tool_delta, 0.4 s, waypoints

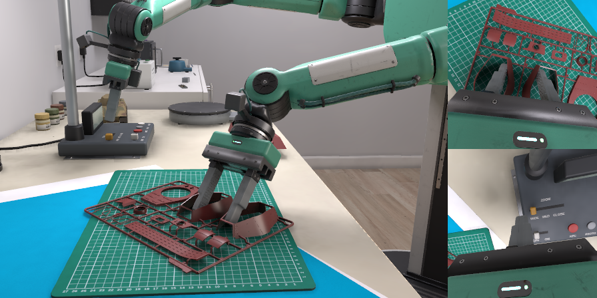R -251 194 984, -26 97 -2, -7 0 100, 0. L -9 269 627, -40 77 -50, -78 1 63, 53. Camera 293, 0 26 96, 100 -1 0

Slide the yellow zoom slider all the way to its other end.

R500500500500500500501 L494499494498500502499
